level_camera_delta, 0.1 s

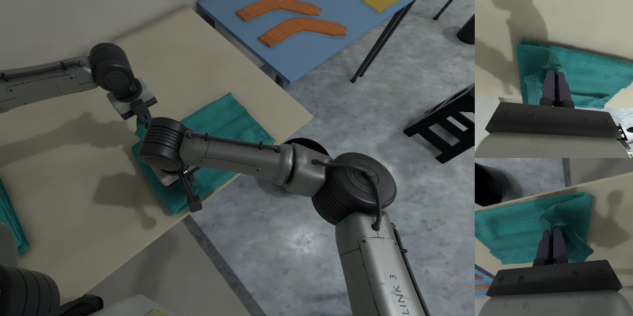R -128 511 175, 0 100 1, -79 0 -61, 5. L -263 511 355, 0 100 0, 79 0 61, 4. Base. Head 26 66. Camera 652, 0 92 40, 100 0 0

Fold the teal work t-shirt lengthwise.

R506502504498500503495 L506502504498500503496 B500500500 E500500
